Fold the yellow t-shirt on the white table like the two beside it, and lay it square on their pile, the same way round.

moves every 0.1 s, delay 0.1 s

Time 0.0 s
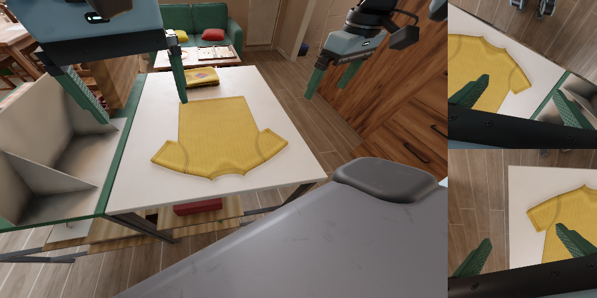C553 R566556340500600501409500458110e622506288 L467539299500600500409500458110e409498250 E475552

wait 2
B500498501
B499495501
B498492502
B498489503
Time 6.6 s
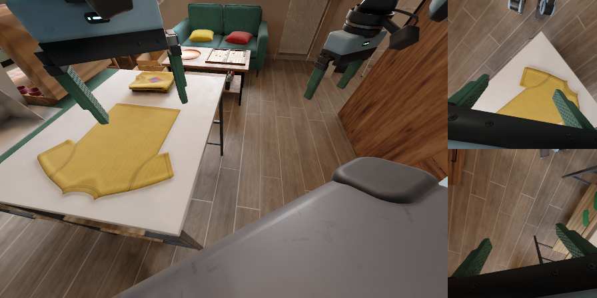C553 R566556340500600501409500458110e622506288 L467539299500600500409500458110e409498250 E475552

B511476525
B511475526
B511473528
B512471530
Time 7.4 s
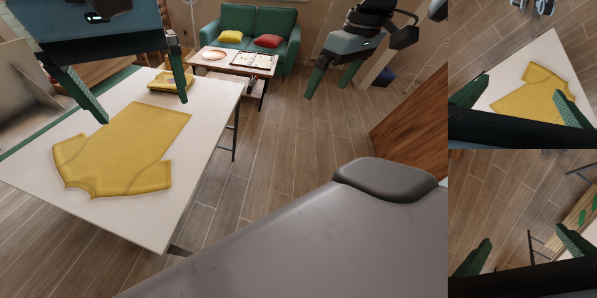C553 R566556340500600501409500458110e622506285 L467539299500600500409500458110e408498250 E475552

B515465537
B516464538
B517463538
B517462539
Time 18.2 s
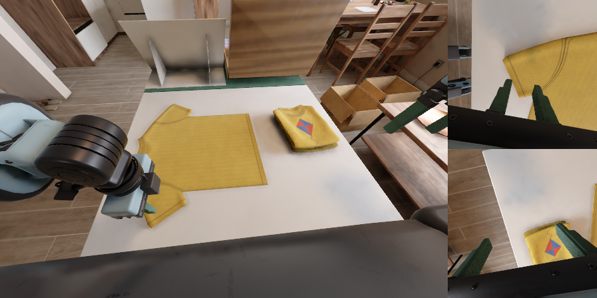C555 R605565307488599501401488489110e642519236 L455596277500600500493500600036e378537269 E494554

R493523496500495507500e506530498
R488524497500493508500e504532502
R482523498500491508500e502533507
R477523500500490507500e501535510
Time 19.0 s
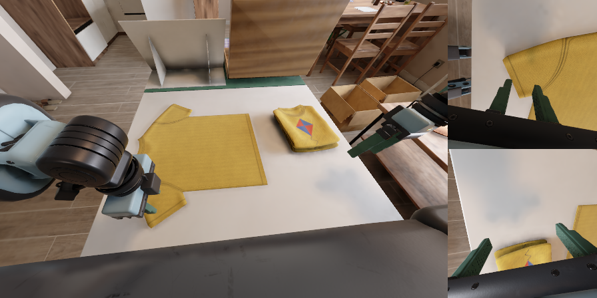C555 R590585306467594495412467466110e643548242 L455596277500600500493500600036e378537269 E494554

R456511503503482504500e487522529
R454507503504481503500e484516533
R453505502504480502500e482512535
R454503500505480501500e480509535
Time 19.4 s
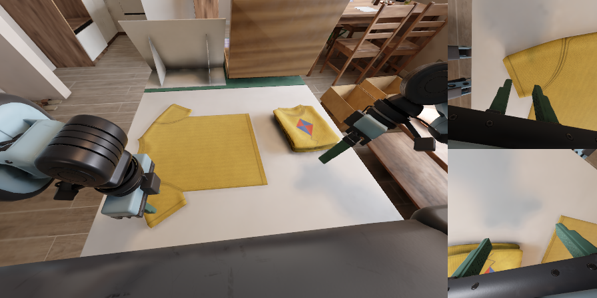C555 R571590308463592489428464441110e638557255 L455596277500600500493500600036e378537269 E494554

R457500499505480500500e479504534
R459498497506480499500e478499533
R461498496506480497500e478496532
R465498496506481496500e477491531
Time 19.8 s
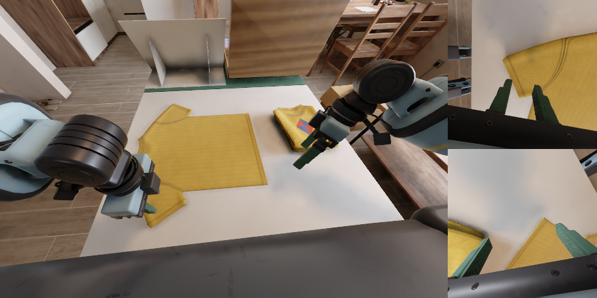C555 R551590307468593486449470419110e628559270 L455596277500600500493500600036e378536269 E494554

R469497496507482496500e477487528
R473496494507482495500e478486525
R477497494507483494500e478484523
R480498495506485494500e480483520
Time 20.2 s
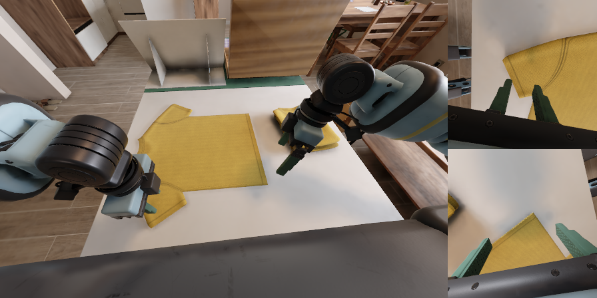C555 R537589305479597487473482405110e618554283 L455596277500600500493500600036e378537269 E494554

R484498496506487494500e481483517
R487498497506488494500e481483515
R490498497505489494500e484484512
R492499497504491495500e487486509
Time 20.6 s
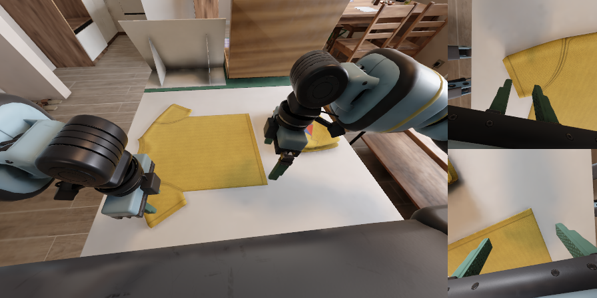C555 R529588303490599494493493401110e609547291 L455596277500600500493500600036e378537269 E494554

R494499498504493496500e489488507
R496499499503495496500e490490506
R497499499502496497500e494493504
R498499500502497498500
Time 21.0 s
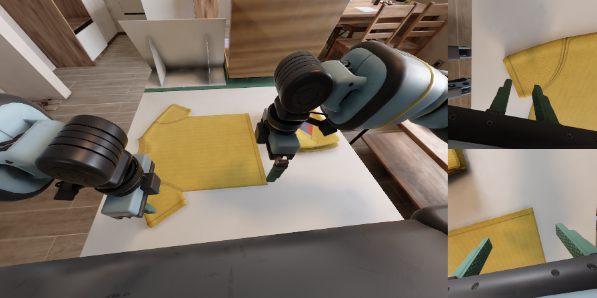C555 R526587302498600499504499400110e604541295 L455596277500600500493500600036e378537269 E494554

hold
R500500500
hold
hold
R500505499500500500491 L500503499
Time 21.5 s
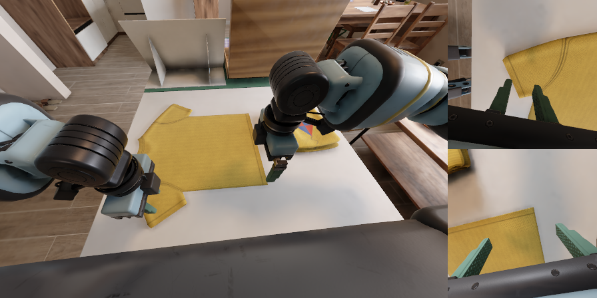C555 R526587302500600500507500400110e602540295 L455596277500600500493500600036e378537269 E494554

R501511498500500500478 L500507499
R501515498 L500510498
R501517499500500500483 L500511497
R500520498499499500500 L500512497500499500500
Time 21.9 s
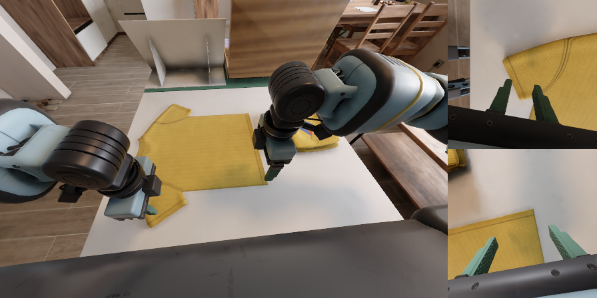C555 R526591302500600500507500400088e603542295 L455599276500600500493500600036e378538269 E494554

R500521497499499500483 L500513497e502504501
R501522498 L500513497
R501521498500500501485 L500513497
R501520498e502507498 L499512497
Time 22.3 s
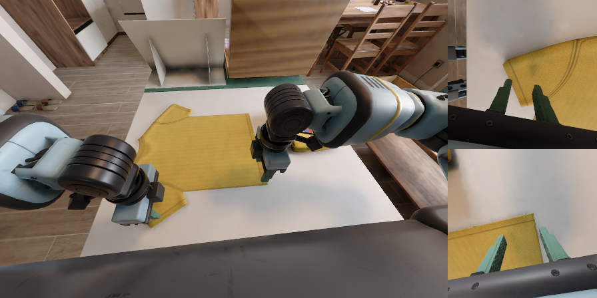C555 R526599301500600499508499400057e603548295 L455604275500600500492500600036e379541269 E494554

R501518498501500500492 L499511498
R501515498 L500510498500499500500
R500512498500499500500 L500508498
R500507500
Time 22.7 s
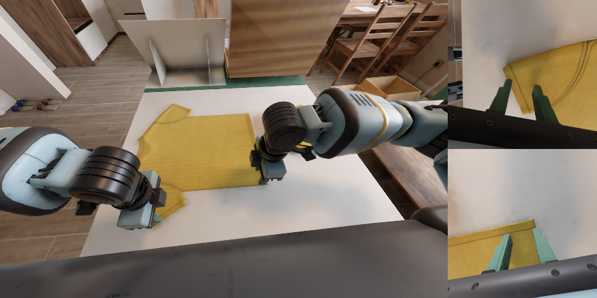C555 R527609300500600500508500400037e604551294 L454609274500600500492500600036e379544269 E494554

R500502500
hold
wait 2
R500501501 L501501500
R500502501 L501502500
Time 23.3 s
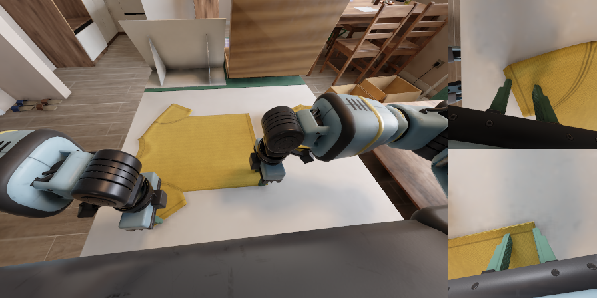C555 R527610300500600500509500400037e604552294 L454610274500600500492500600036e378545269 E494554

R501503500 L500503500
R501503500 L500503500
R500503500 L500503500
L500502500
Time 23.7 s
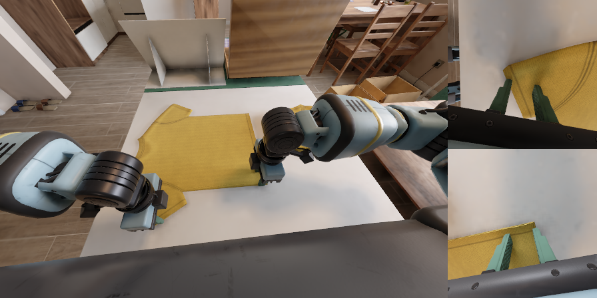C555 R527611300500600500509500400036e604552294 L455612274500600500492500600036e379545269 E494554

L500502500
L500503500
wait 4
R500503500499500499493 L500502501500500501494
R500503501
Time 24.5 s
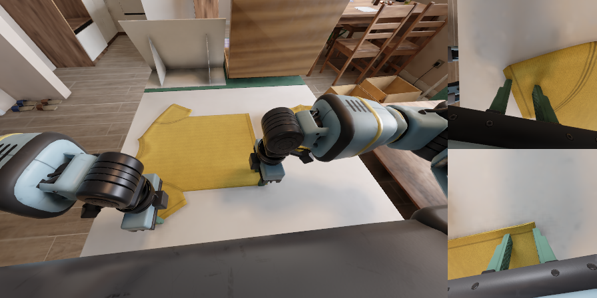C555 R527611300500600500509500400036e604552294 L455612274500600500491500600036e379546269 E494554

R500503502500500500490 L500503502500500500490
L500502503
R501503501499500500496 L500502503501500500496
R500503502 L500503503
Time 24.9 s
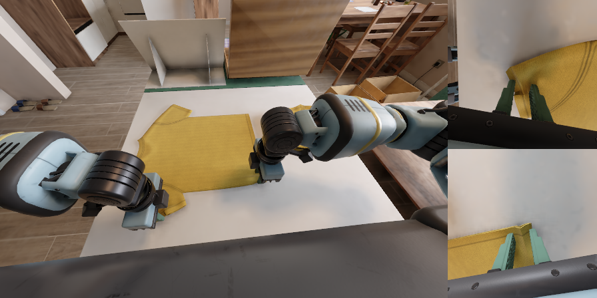C555 R527611301500600501509501400022e604552294 L455612274500600500491500600022e379546270 E494554

R500503502499501500495 L499502502500500500495
R500503502 L499502503
R500503502500500500496 L500503503500500500495
L500503503
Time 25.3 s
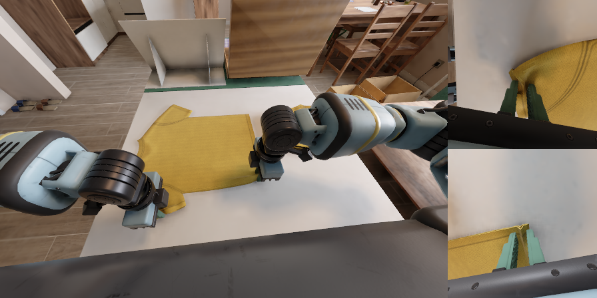C555 R527611302500600500508500400013e604552294 L454612275500600500492500600012e379546270 E494554

R501503502499500499496 L500502503500500500497
R500503503 L500502503
R500503503500500500497 L500503503500500500497
L500502503
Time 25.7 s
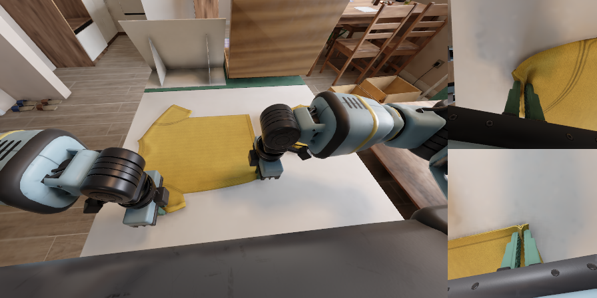C555 R527611302500600500508500400005e603552294 L454612276500600500491500600005e379546270 E494554

R500503502 L499502503
L499503503
R500503502
R500503502500500500490
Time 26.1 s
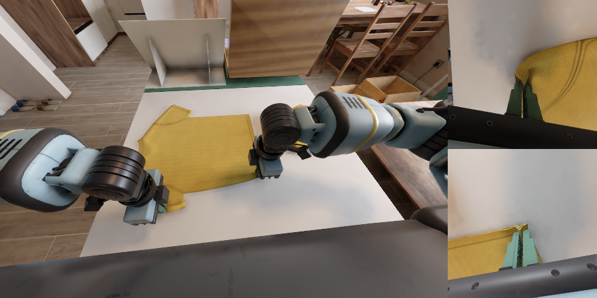C555 R527611303500600500508500400005e603552294 L454612277500600500492500600005e379546270 E494554

R500503501
hold
hold
R500501501498500499500 L500496502
R500498501496499499500 L500490503498500500500
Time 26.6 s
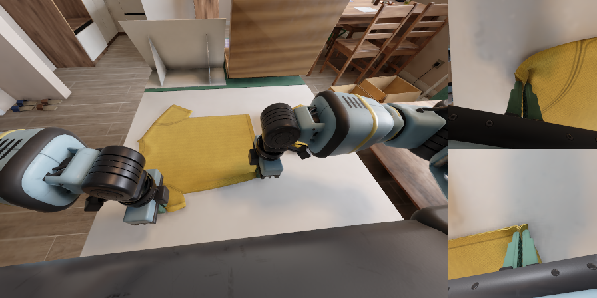C555 R527611303500600500508500400004e603552294 L454612277500600500492500600005e379546270 E494554

R500495501495499499500 L500484504497500499500
R500493502494500500500 L499480506496500499500
R500491503493500500500 L498479510495500500500
R500491505493500499500 L499478515495500500500
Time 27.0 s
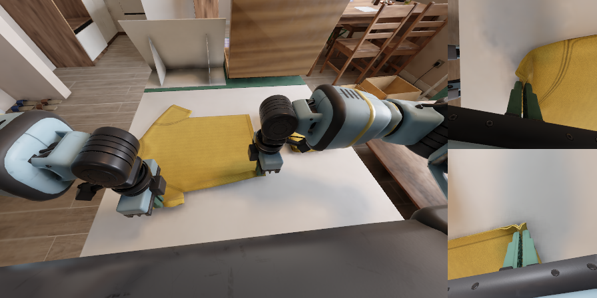C555 R527608304501600492509492401004e602551295 L454604279501600495492505600005e378542269 E494554

R499492506493500499500 L499479519495500500500
R499492507493500499500 L498481522495500500500
R499493508493500499500 L498483526495500499500e506491505
R499494509493501499500 L498485528495500499500e509492507
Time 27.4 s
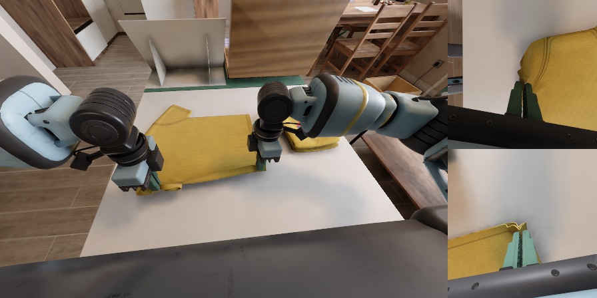C555 R526604307502598481509481402004e600550296 L453595288501599487491513599004e380538270 E494554

R500495509493501499500 L498488530495500500500e509495508
R499496510493500500500 L498491532495500500500e512496510
R499499510493500500500 L497495533495500500500
R499499510493500499500 L498498533496500500500
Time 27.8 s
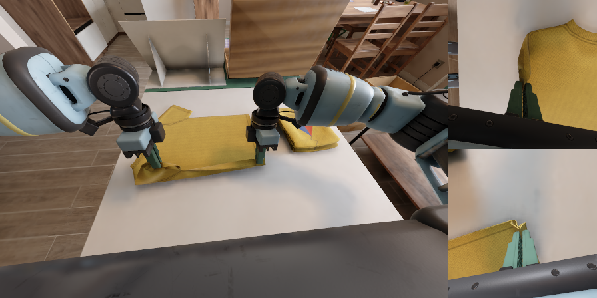C555 R526603311503595470508470405004e596550298 L452590302502598479492521597004e384536274 E494554

R499500509493500499500 L498501533496500500500
R499501509493500500500 L498504532495500500500
R499502509493500500500 L498507531495500499500
R500503509493500499500 L498510529496500499500
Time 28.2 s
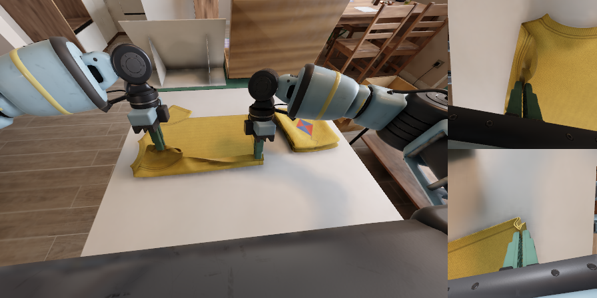C555 R526603314503592461508461408004e592551300 L451591314502596472492528596004e392537280 E494554

R500504508493500499500 L497512526496500500500
R500505506494500499500 L498513521496500500500e519504510
R499503503 L499508512
hold
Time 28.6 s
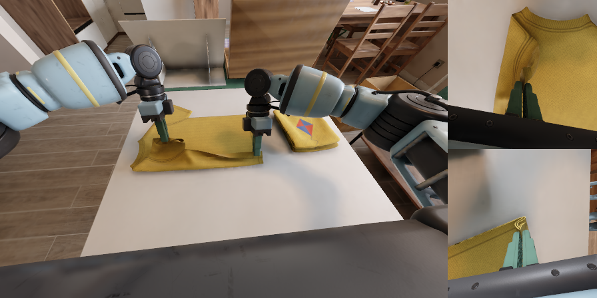C555 R525605318504587451507451413004e587553301 L450596326503594465492535593004e401540285 E494554

L500500500
hold
hold
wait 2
R500503501495500500500 L500510504497501500500
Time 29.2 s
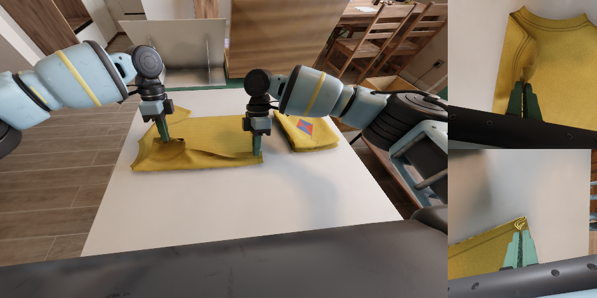C555 R525605318505587451507451413004e586553301 L450596327503594465492535593004e401540285 E494554

R500506501490500500500 L500519507493501500500
R500507501489500500500e488503503 L500523508492500500500
R500506500491500499500e490499502 L499521507493500500500
R500505499494500499500e491499502 L499518504495500500500
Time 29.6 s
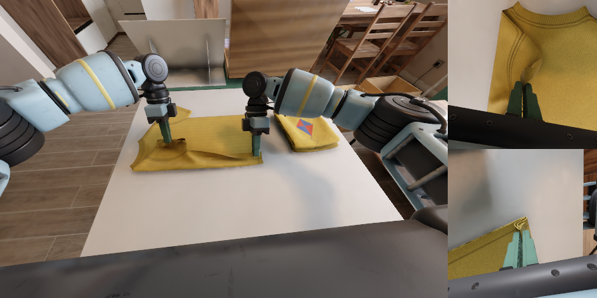C555 R525606318505581442507441419004e583554302 L450602329503591458493542590004e407544287 E494554

R500504500495500499500e492500501 L500514503
Re496501500 L500509501499500500500
hold
hold
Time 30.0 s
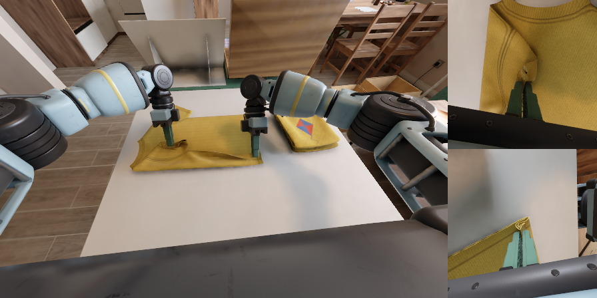C555 R525608318505576436506435424004e579555303 L450609330503588453493547588004e412549289 E494554

hold
R500501500
R500500500500500500510 L500499501500500500510
R500499501e499495501 L500497502
R501497502500500500517e500492501 L500496502500499500513
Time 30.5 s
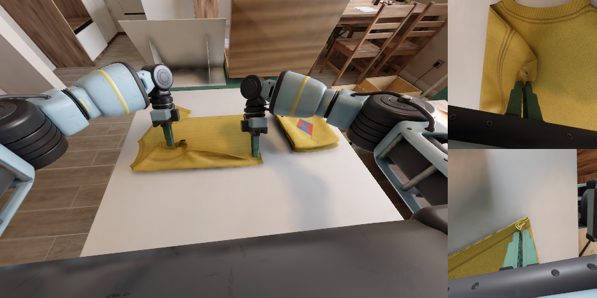C555 R525608318505577436506436424007e579555303 L450609331503588453493547588011e413548289 E494554

R500496503e498495501 L500497503
R500497505501500500500e498496501 L500496505501500500500
R499495509503500500500 L500494507503500500500
R499492512506500501506 L499492510505500500506
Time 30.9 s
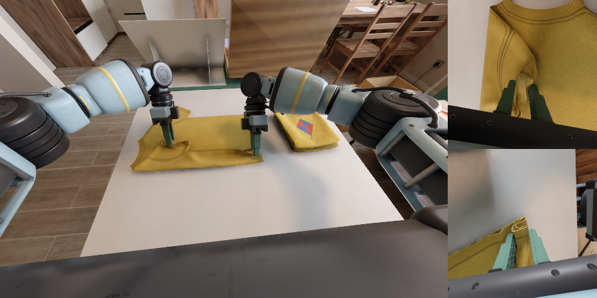C555 R525607320505577436506436423024e579552303 L450607332504589454492546588024e414548290 E494554

R498490516510500501500 L498489514508500500500
R498487521513500501506 L499485517511500501506
R498483524516500501500 L499481520514500501500
R498478526518500502500 L498477521516500501500
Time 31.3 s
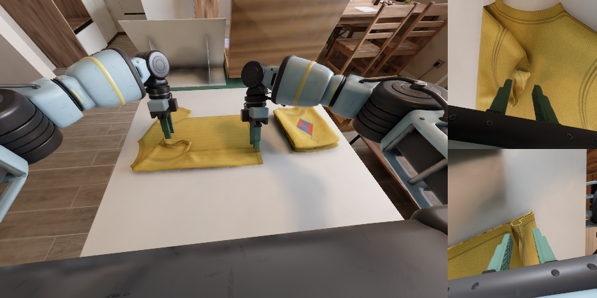C555 R525602327504585447507447415036e579547304 L449602338503593464492536593036e413544289 E494554

R498474528518500502500 L498474522516500502500
R498474527518500501500e504477499 L498474521516500502500e492480496
R498479525518500501500e506479498 L499479519516500501500e490482495
R498485519515500501500 L498485515513500501500
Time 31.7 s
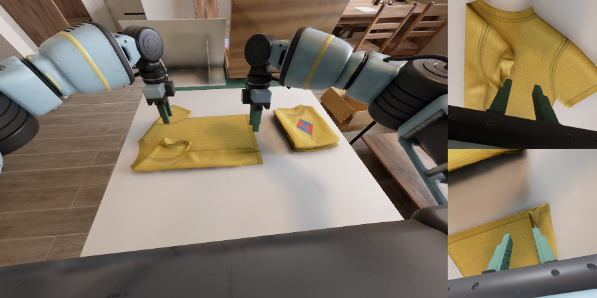C555 R524591339502596473508472404036e581538303 L448591347501599488491512599036e409536288 E494554

R499493510508500501500 L499492507507500500500
L500498502
hold
R500500500
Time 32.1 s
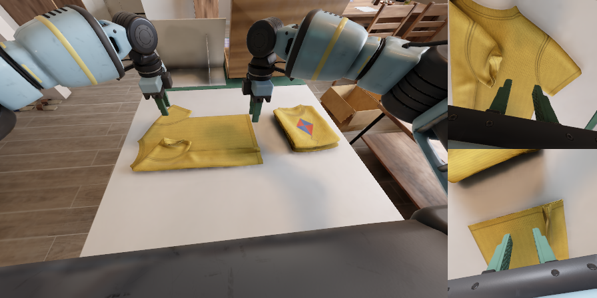C555 R523587344501599487508486401036e583535303 L448587351500600501491500600036e406533287 E494554

L500502496
L499507487
L498513477499500501500
L498518468
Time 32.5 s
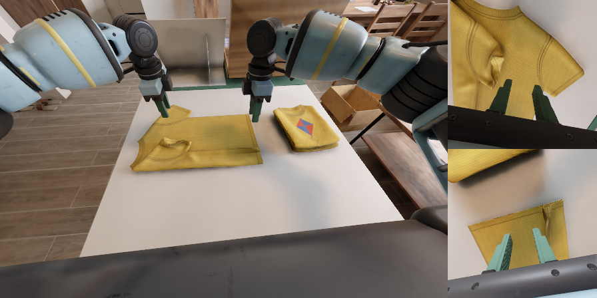C555 R523587344501599486508486401036e583535303 L448588349500600500491500600036e404533286 E494554

L499521462499500500500e474507487
L499523460496500499500e477507487
L499522461493500499500
R500500500 L500521465493500499500
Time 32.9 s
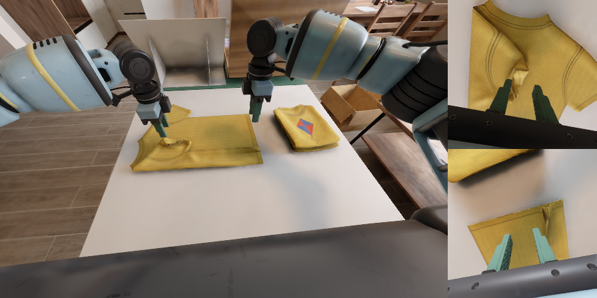C555 R523587344501599486508486401036e583535303 L447597333500600498492502600036e393536281 E494554

L500521471493500500500
L500518480494500500500
L501516490495500499500
L500512500
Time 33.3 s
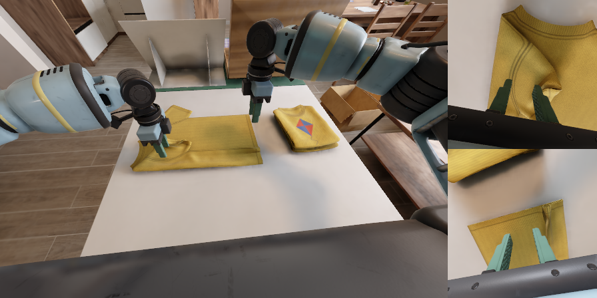C555 R523588344501599486508486401036e583535303 L447606321500599489491511599036e389542278 E494554

L500507509
L499503517
L499501521e512498508
L498500522
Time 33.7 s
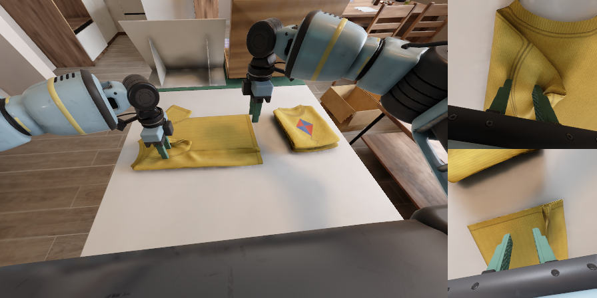C555 R523588344501599486508486401036e583535303 L447610324501599486492514599036e392544280 E494554

L498500523
L498501523
L498501522
L499500522
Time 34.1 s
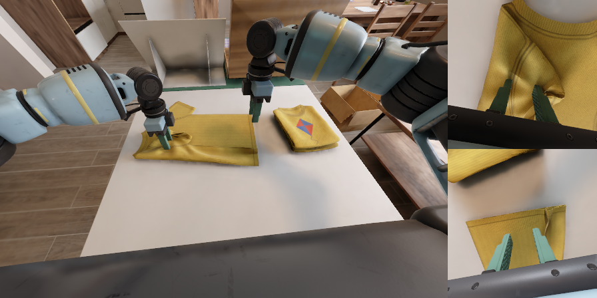C555 R523587344501599486508486401036e583535303 L446610332501599486492515599036e398544283 E494554

L499500523501500501500
L498501523503500501500
L498500522505500500500
L498499522505500500500
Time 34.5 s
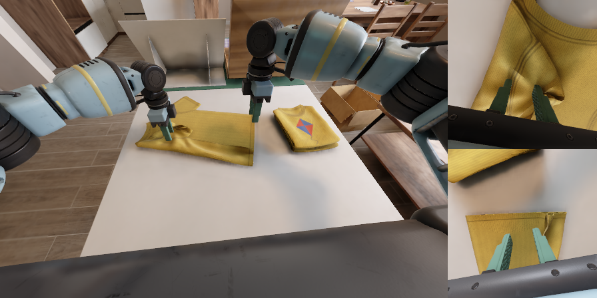C555 R523587344501599486508486401036e583535303 L446610344501599487492513599036e405545286 E494554

L499496522505500501500e513496505
L501491522505500501500e514492505
L502482520505500500500
L503474517505500500500
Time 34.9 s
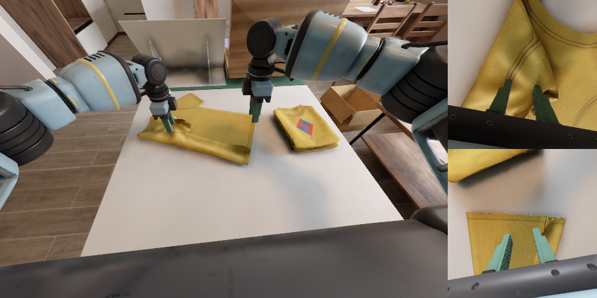C555 R523588344501599486508486401036e583535303 L445608353500600494492506599036e410544289 E494554

L504470514504500501500
L504473511
L504480508
L502490504
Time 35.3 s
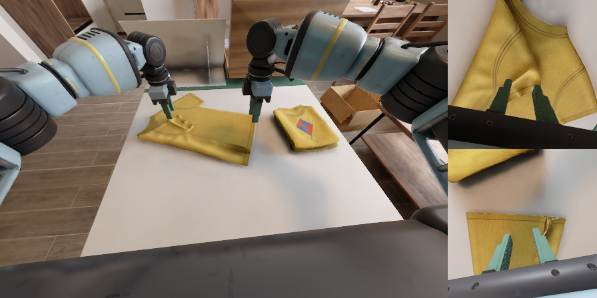C555 R523588344501599486508486401036e583535303 L447598359500600499492501600036e415539290 E494554

hold
hold
R497507499501502500500 L496505497500502500500
R494514498502505500500 L492510493500505500500
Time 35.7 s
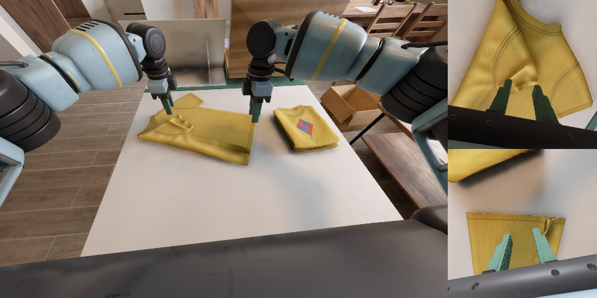C555 R523588344501599486508486401036e583535303 L447594361499600499492500600036e417538291 E494554

R492519498503507500500 L488514490501507499500
R491521498504509499500 L487515488501508499500
R489524496505509499500 L486517487500509500500e478504492
R489525497505509500500 L486518487500510500500
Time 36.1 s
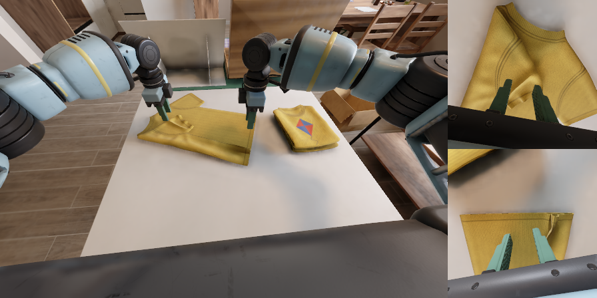C555 R520595343500600490498490400036e582538303 L443599357500600500502500600036e408540288 E494554

R490524497504510500500 L486517487500510500500
R490522497504509500500e495506501 L487516487500509500500
R491520497504507500500 L489514489500507500500
R494515498503506500500 L491511492500506500500
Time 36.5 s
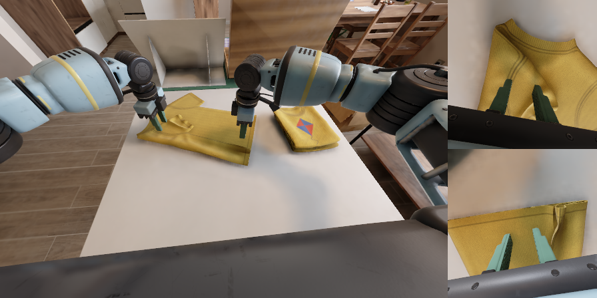C555 R515606342500600497484497401036e581543303 L437607351500600501516499599036e399542284 E494554

R497509499 L496506495
L499501499
hold
hold
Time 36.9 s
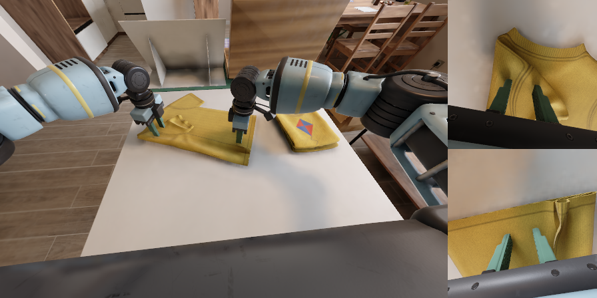C555 R514610341500600500478500402036e580545304 L434610349500600501522499598036e397544283 E494554

hold
hold
L501501500499500499500
hold
R500501500 L500501499
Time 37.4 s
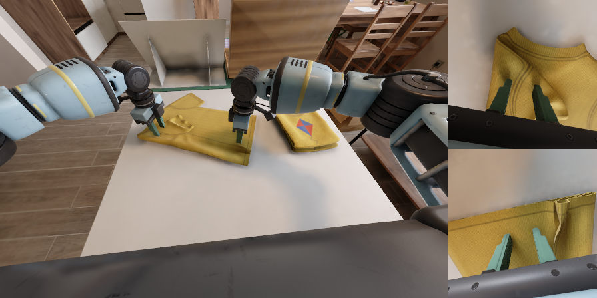C555 R514610341500600500478500402036e580544304 L435610349501600500522500598036e397544283 E494554

R500502500 L500501499
L500502500
R500501500
R500502500 L500502500
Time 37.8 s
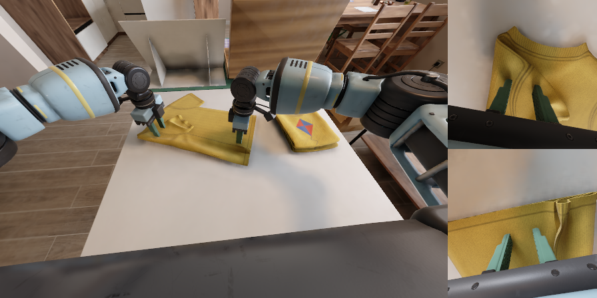C555 R514611341500600500478500402036e580545304 L435611349501600500522500598036e397544283 E494554

hold
L500502500
R500502499
R500502498 L500502497
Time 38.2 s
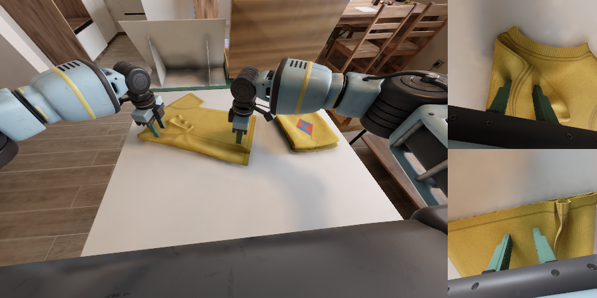C555 R514611341500600500478500402036e580545304 L435611349501600500521500598036e397545283 E494554

R501501497500499500500 L500502493500499500500
R502501494500497500500 L501501488500498500500
R502502492500496500500 L501501484500497500500
R502501491500496500500 L501501479500495500500
